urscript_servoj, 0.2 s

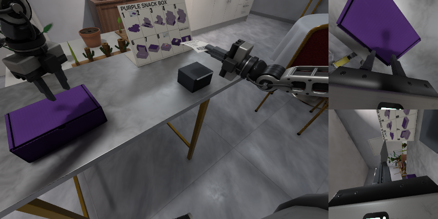R joints 89 80 -113 104 -106 -29 -81, 545 -310 215, 86 51 10, 9 5 -99, 0. L joints 113 30 -115 80 -71 82 -81, 522 179 165, 2 4 -100, 81 -58 -1, 43. Torso joints 363. Base. Camera 117 -23 437, 66 -20 -73, -28 -96 0
servoj([1.5553, 1.3935, -1.9684, 1.8196, -1.8583, -0.5095, -1.4076]) # right
rq_move(255) # right
servoj([1.9670, 0.5217, -2.0139, 1.3994, -1.2359, 1.4239, -1.4129]) # left
rq_move(156) # left
set_torso([0.363])
set_base([0.000, 0.000, 0.0000])

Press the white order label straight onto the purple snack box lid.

servoj([1.5466, 1.3639, -1.9610, 1.9778, -1.3459, -0.5301, -1.9462]) # right
servoj([1.9421, 0.5147, -2.0067, 1.2566, -1.2654, 1.4337, -1.8028]) # left
rq_move(172) # left
set_base([0.000, 0.000, 0.0004])
